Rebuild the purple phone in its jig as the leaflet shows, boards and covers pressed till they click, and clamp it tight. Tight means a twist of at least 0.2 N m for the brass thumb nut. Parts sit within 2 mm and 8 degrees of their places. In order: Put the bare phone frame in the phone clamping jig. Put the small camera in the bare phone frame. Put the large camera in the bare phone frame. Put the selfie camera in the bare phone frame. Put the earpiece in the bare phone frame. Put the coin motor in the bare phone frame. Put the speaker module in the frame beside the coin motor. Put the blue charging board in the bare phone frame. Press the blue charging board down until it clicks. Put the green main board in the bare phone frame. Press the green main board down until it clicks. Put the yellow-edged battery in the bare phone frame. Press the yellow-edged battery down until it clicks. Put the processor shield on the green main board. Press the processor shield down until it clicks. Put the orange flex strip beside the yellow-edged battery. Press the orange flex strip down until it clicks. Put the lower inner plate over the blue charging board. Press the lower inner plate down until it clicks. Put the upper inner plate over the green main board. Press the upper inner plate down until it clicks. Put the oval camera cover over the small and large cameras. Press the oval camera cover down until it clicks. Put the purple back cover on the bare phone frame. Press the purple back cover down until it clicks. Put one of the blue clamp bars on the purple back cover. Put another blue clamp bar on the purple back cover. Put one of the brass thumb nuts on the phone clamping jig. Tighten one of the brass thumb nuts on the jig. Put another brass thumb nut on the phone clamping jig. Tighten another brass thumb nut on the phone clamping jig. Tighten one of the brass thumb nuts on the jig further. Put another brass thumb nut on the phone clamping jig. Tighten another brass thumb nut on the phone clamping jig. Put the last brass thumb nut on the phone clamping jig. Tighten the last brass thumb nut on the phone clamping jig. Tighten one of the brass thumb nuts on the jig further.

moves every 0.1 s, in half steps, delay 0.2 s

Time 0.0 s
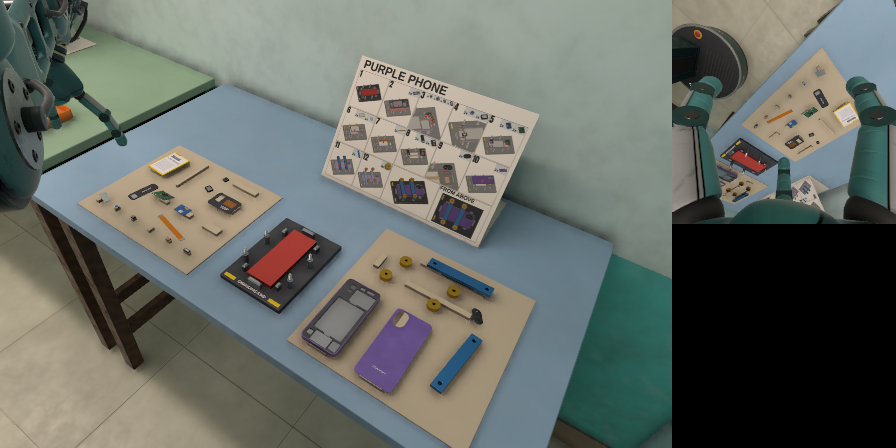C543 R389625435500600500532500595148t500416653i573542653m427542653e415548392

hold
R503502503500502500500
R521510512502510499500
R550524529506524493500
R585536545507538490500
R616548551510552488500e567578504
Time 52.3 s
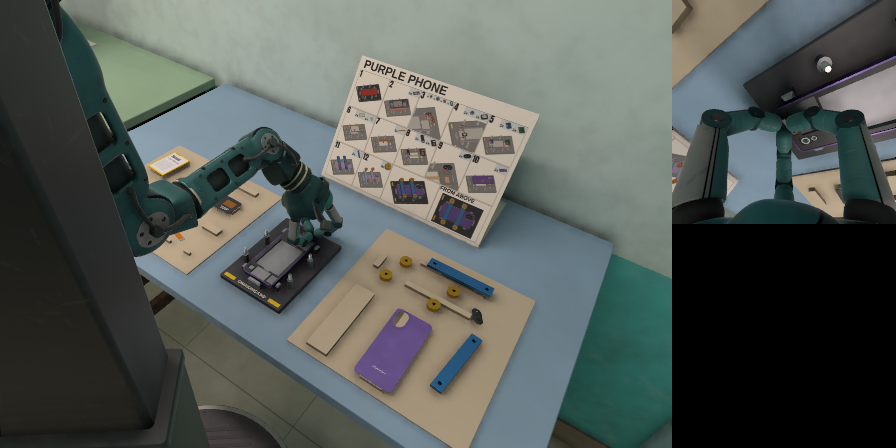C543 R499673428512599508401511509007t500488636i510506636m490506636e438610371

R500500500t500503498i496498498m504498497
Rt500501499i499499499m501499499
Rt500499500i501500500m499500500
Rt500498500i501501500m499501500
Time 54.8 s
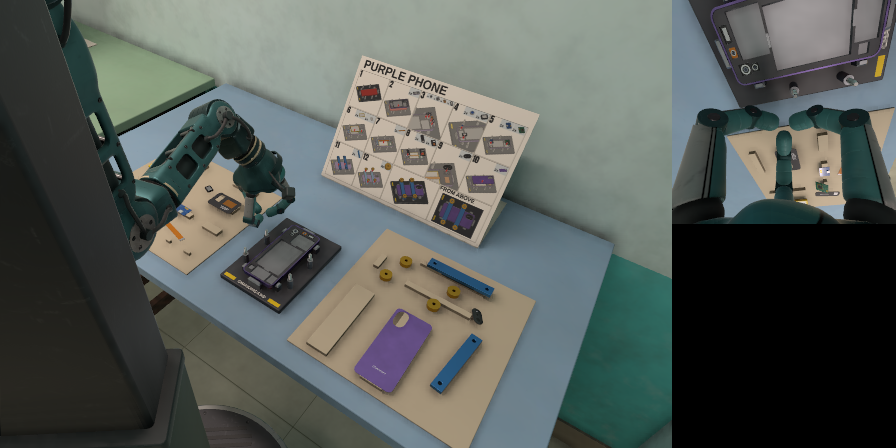C543 R467665435500600500405500468014t500485636i513508636m487508636e432611365

R378500528501434502500
R378502528501434502500
R376500527501434502500
R376500527499436502500
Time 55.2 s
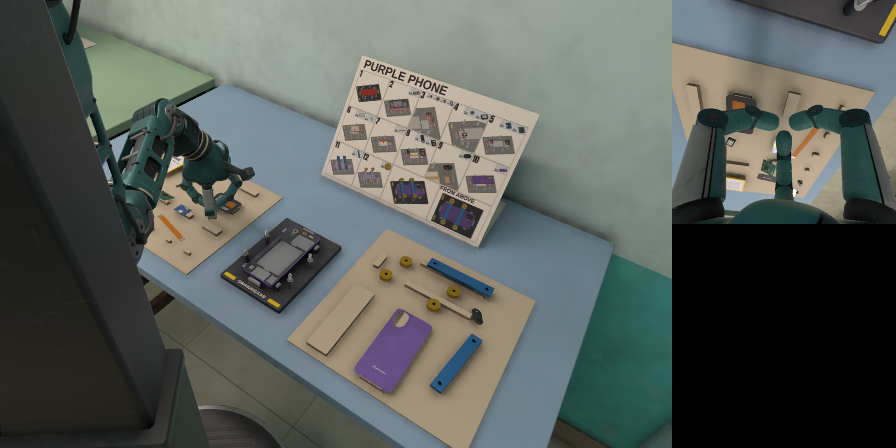C543 R441665440501600500430501429014t500485636i513508636m487508636e432611362

R376500527499438502500
R376500527501442502500
R378500528501446504500
R389506527499456504500
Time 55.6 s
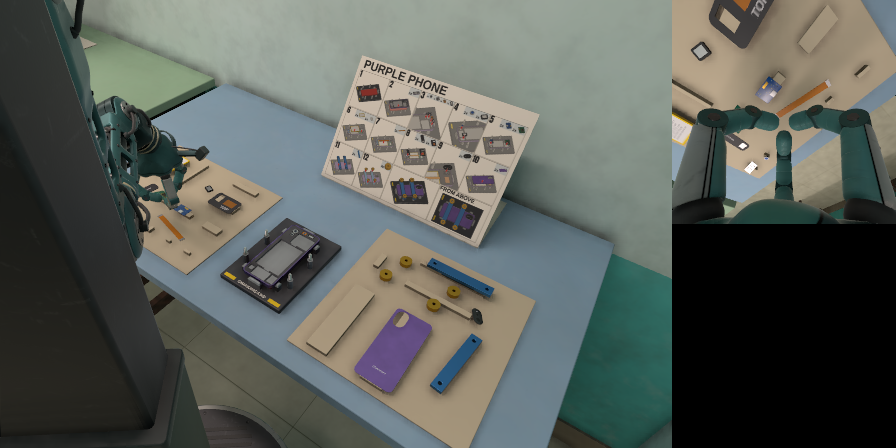C543 R415665445501600500468500405014t500485636i513508636m487508636e430611367

R407512522499466502500
R436520515501478502500
R464526509501486502500
R487518503
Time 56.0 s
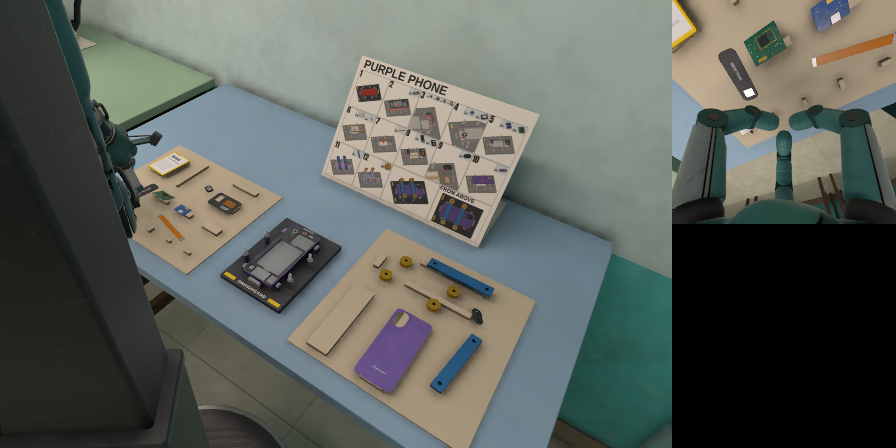C543 R393667449501600500497500400014t500485636i513508636m487508636e425610375

R496506501
hold
hold
R502516501
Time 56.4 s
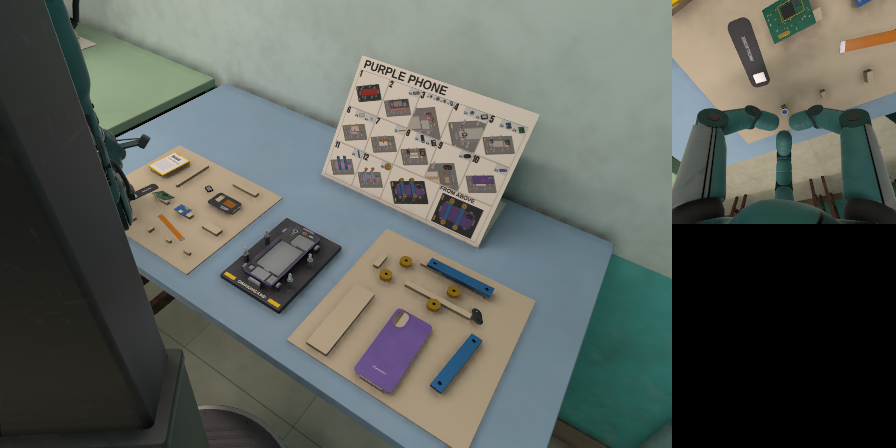C543 R390670450500600500501500400014t500485636i513508636m487508636e424609375

R502530499
R502532499
R500524500
R500516500
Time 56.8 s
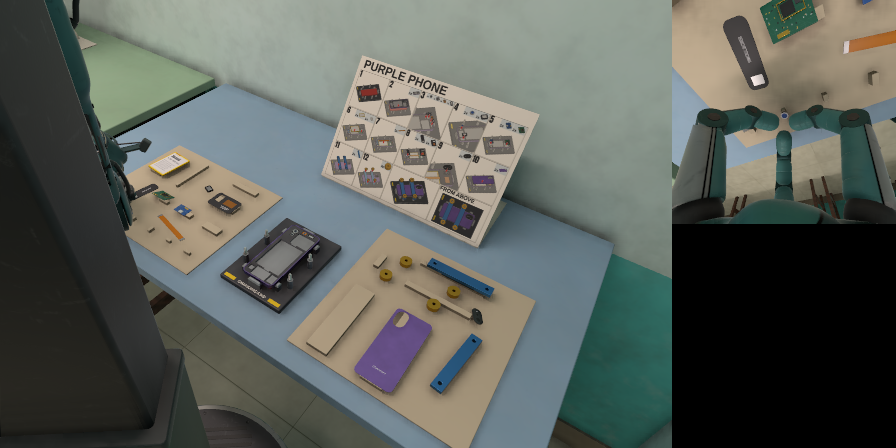C543 R391674450500600500501500400014t500485636i513508636m487508636e424609375

R500508500
hold
hold
R500500500
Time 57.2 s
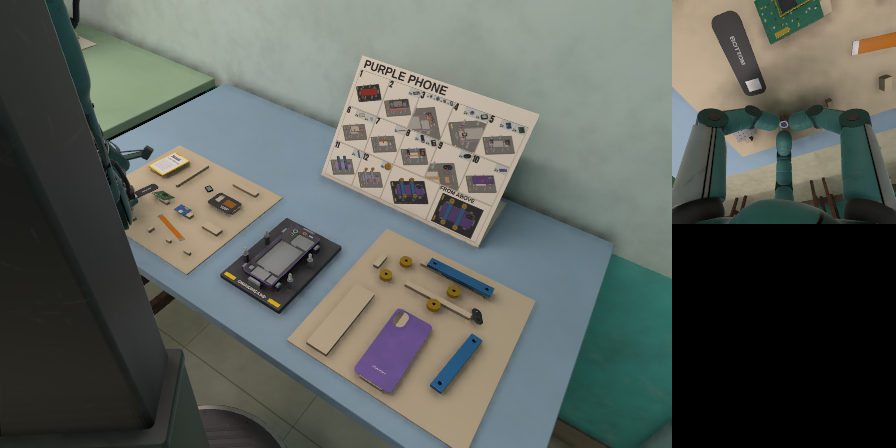C543 R391677450500600500501500400014t500485636i513508636m487508636e424609376

hold
Rt500502500i498499500m502499500
Rt500504500i496498500m504498500
hold
Rt500504500i496498500m504498500
Rt500504500i496498500m504498500
Rt500504500i496498500m504498500
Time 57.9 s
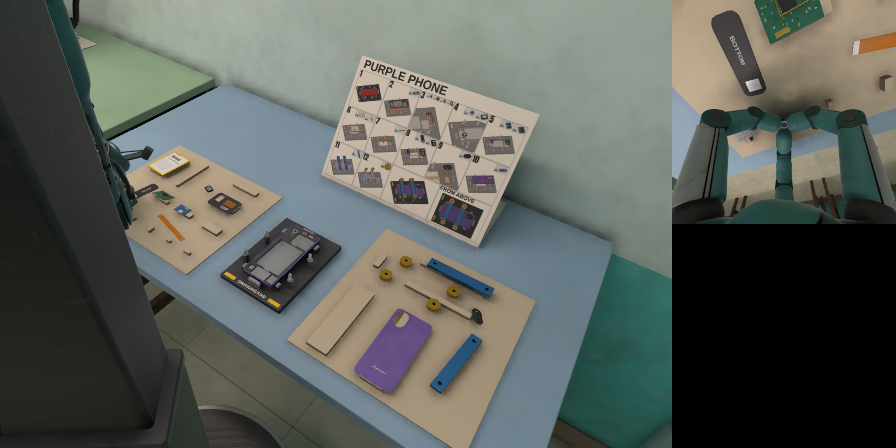C543 R391677450500600500501500400007t500488636i510506636m490506636e424609376

Rt500500499i499499499m501499499
Rt500502497i496498496m504498496
Rt500503497i495497495m505497495
hold
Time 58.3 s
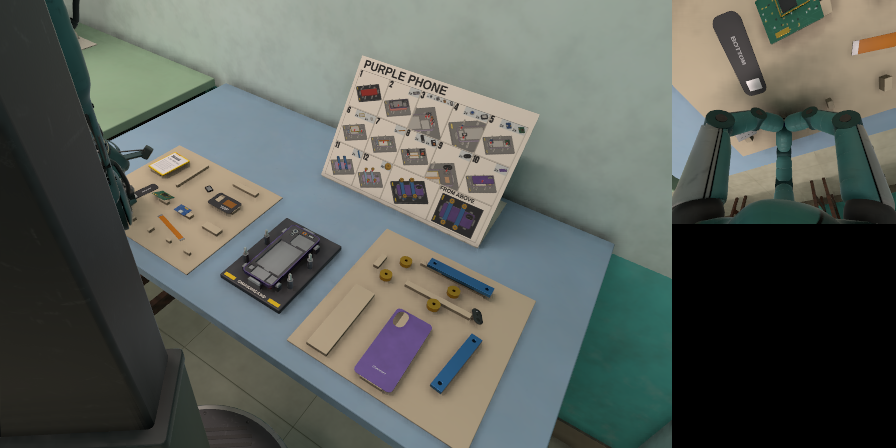C543 R391677450500600500501500400005t500490636i509505637m491505637e424609376

hold
R502476499
R510450494500504500500
R539440478500524500500
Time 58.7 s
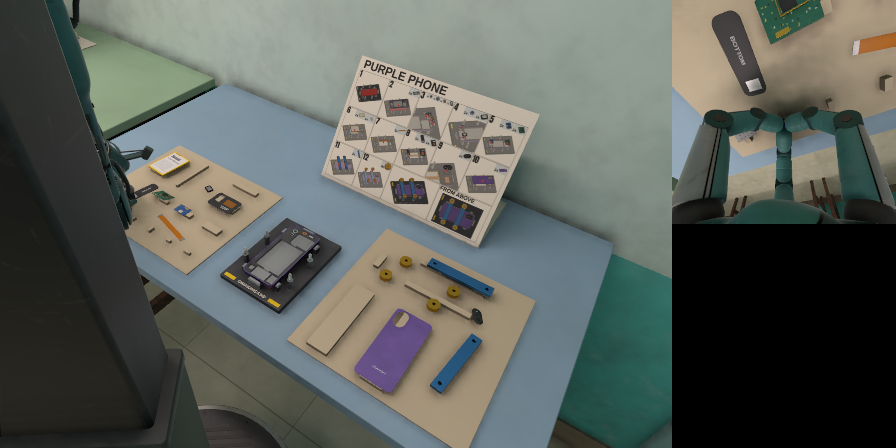C543 R391677450500600500501500400005t500490636i509505636m491505636e424610375

R570446459498546499500
R589466448498560499500
R592488447500566500500
R589500450500568500500
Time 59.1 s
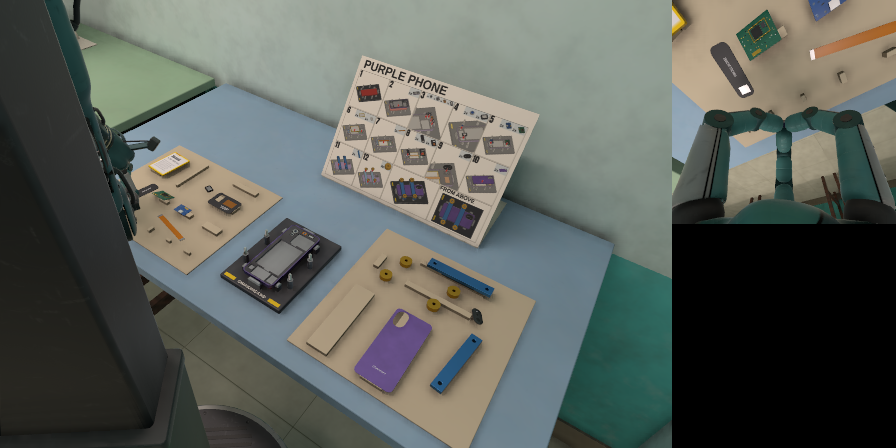C543 R401665444499600500479500402005t500490636i509505636m491505636e429611367

R581502454499570498500
R576502457499570498500
R574502458499570498500
R574500458499568498500
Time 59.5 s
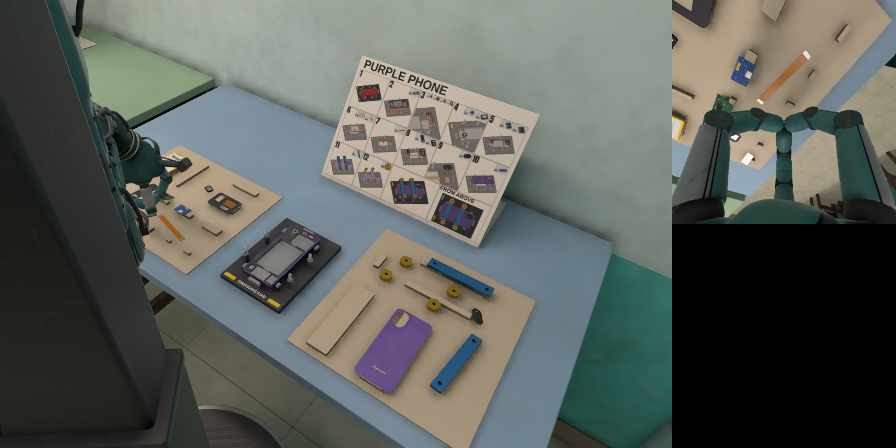C543 R419665434499600501435500424004t500490636i509505636m491505636e433611359

R573500460499568498500
R572500460500568500500
R574502458500570500500
R575502457499570498500
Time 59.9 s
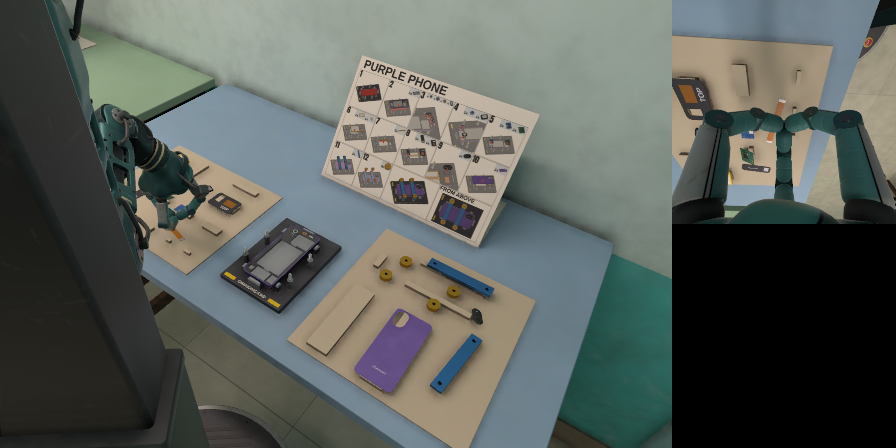C543 R434665426499600501407500464005t500490636i509505636m491505636e433610354

R576500457499568498500
R583500455498568499500
R588500452498566499500
R586504452499560498500
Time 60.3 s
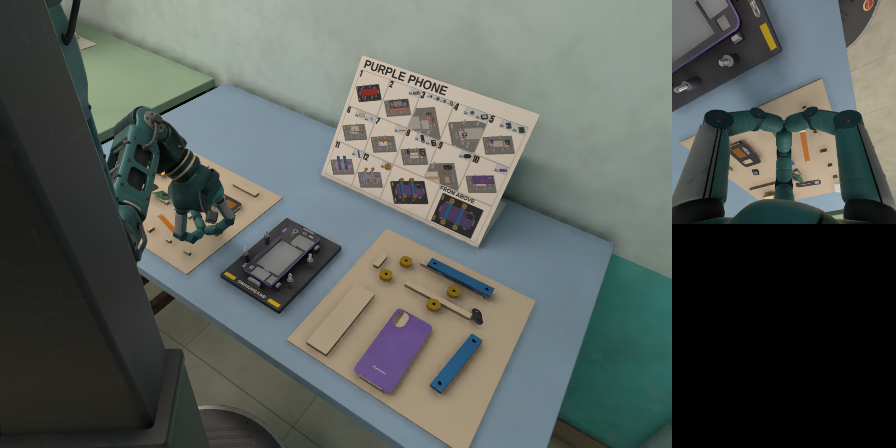C543 R450665417500600501401499513004t500490636i509505636m491505636e431610353

R579508456499550498500
R559516467499536498500
R537520479499522498500
R517514490499510498500
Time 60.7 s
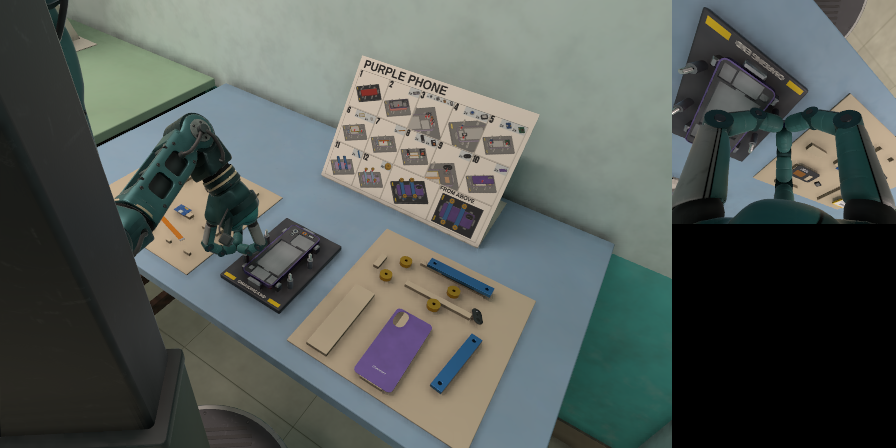C543 R467666407500600501414499552004t500490636i509505636m491505636e429610355

hold
hold
hold
R500514500506500510500
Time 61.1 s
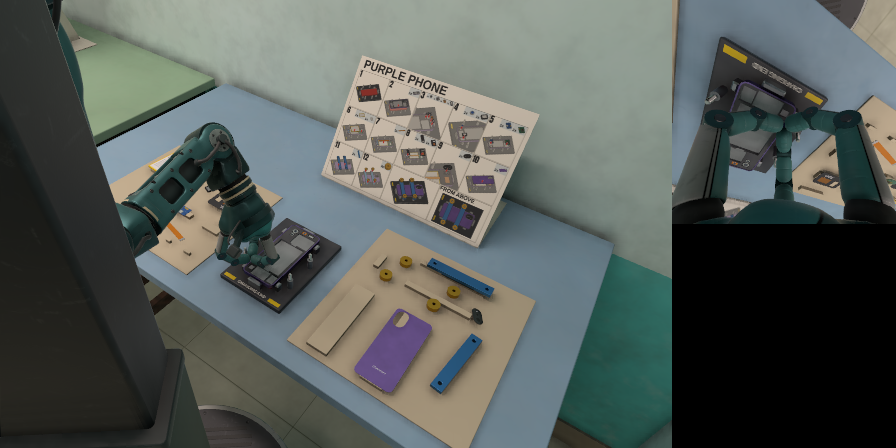C543 R471668406501600501418500557004t500490636i509505636m491505636e428611355

R500524500512500518500
R498524499511500513500
R498516499
R500510500
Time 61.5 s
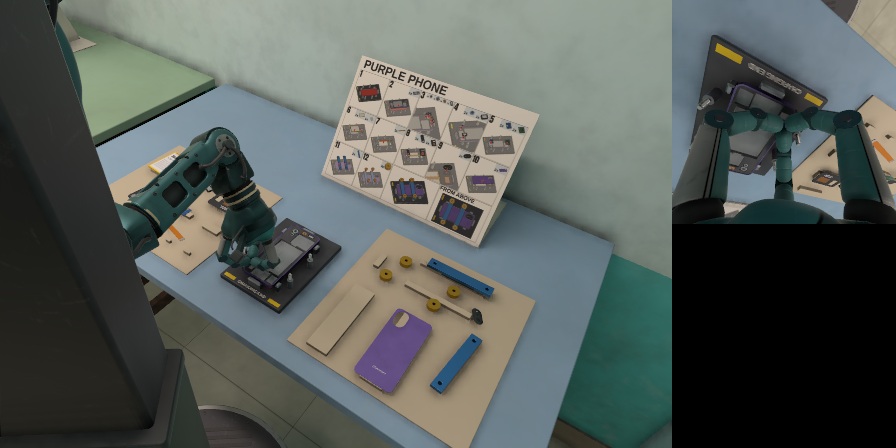C543 R470671406493600505419491557004t500490636i509505636m491505636e428610355

R500504500500500500500
hold
R502502499
hold
